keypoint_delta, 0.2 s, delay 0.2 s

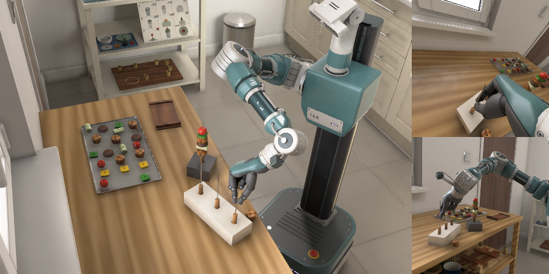R 106 922 862, -15 93 -34, -94 -3 33, 0, tips 15 39 124, 16 53 126, 6 44 65, -10 42 58, -21 41 53. Base. Camera 1820, 1 63 78, 100 -2 0

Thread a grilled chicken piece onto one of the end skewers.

R512512510510499497500499498t500493500i498508500m500500501r500500501l501500501 B500500500
